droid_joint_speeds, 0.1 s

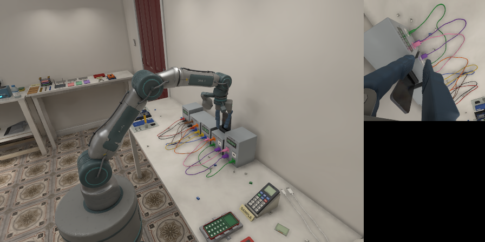R joints 1 36 68 0 75 -46, 681 -9 217, 0 1 -100, -71 71 0, 24. Torso joints 113. Base. Camera 43 -778 776, 41 78 -47, 87 -49 -5

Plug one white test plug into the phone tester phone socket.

[0.25, 0.21, -0.34, -0.01, 0.17, -0.92, 0.74, 0.000, 0.000, 0.000, 0.00]
